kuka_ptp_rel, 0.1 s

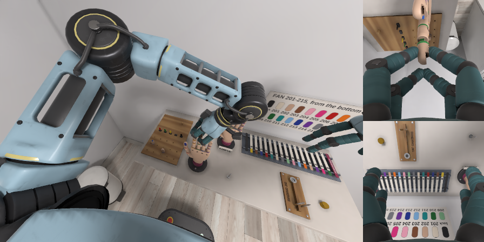R joints 113 72 -93 109 103 -106 -51, 419 -330 316, 0 0 -100, 0 100 0, 112, tips 19 -66 131, 19 66 131, -19 66 131, -19 -66 131. L joints 120 6 -111 99 -70 97 -101, 396 55 248, 7 47 -88, -100 9 -3, 9, tips 18 12 131, 19 -13 130, -19 -5 131, -19 5 130. Torso joints 719. Base. Camera 128 24 617, 63 22 -75, 33 -94 0

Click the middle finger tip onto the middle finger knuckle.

R: PTP_REL {A1 -0.02, A2 -0.04, A3 -0.01, A4 -0.06, A5 -0.01, A6 0.01, A7 -0.03}
L: PTP_REL {A1 -0.15, A2 -0.20, A3 -0.19, A4 0.00, A5 -0.39, A6 -0.19, A7 -0.02}
L: GRIP(0.0)
